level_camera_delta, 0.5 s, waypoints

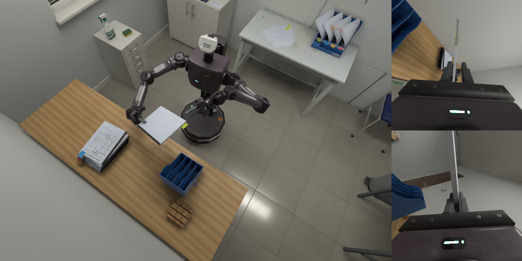R -292 1159 632, 65 -47 -60, -38 -88 27, 9. L -9 1029 624, -87 25 -42, -38 -88 28, 22. Base. Camera 2256, 3 89 45, 100 -3 0

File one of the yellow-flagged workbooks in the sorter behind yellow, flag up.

R500498501499500498491 L433523466500500500505 B500500500
